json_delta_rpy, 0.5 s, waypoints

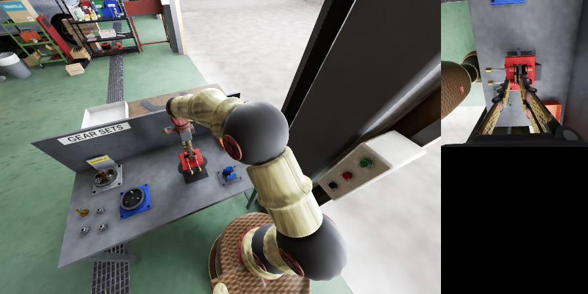R 553 173 288, -1 0 -100, 100 6 -1, 22. Camera 48 170 928, 58 -20 -79, -32 -95 0

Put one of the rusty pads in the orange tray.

{"arm": {"position": {"x": 2.2, "y": -0.9, "z": -48.3}, "rotation": {"roll": -0.1, "pitch": -0.1, "yaw": -0.1}, "grip": 0.16}}
